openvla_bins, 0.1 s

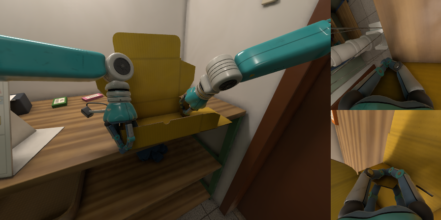R 85 -6 466, -28 40 87, -29 83 -48, 3, tips 0 -7 121, 6 0 122, 0 10 123, -7 0 122. L -116 106 307, 6 100 6, -75 0 66, 4, tips 0 7 126, 2 0 126, 0 -10 117, -22 0 119. Base. Head -16 28. Camera 1103, 0 -89 -46

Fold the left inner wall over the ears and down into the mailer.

128 128 128 128 128 128 0 128 128 128 128 128 128 128 128 128 128 128 128 128 128 128 128 128 128 0 128 128 128 128 128 128 128 128 128 128 128 128 128 128 128 128 128
